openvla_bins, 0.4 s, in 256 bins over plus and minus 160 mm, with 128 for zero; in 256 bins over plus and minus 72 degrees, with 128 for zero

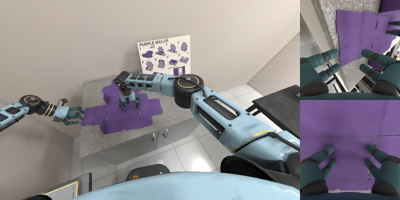R -130 37 665, 0 61 79, 98 -14 11, 70, tips 18 -43 129, 19 43 129, -19 43 129, -19 -43 129. L -403 109 597, 62 40 68, 77 -49 -41, 41, tips 19 29 113, 19 -29 113, -19 -29 113, -19 29 113. Base. Camera 563, 0 -61 -79

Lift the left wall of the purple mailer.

128 128 128 128 128 128 158 128 128 128 128 128 128 128 128 128 128 128 128 128 128 129 128 128 128 94 128 128 128 128 128 128 128 128 128 128 128 128 128 128 128
